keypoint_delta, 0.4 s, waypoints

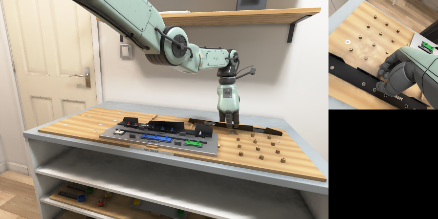R 301 256 752, 28 87 40, -27 47 -84, 19, tips 19 37 149, 31 75 150, 8 75 150, -13 48 80. Base. Camera 312, 1 27 96, 100 -3 0

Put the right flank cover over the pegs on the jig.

R501515504501498504499502496t500500499i500501499m501500500r500501500 B500500500
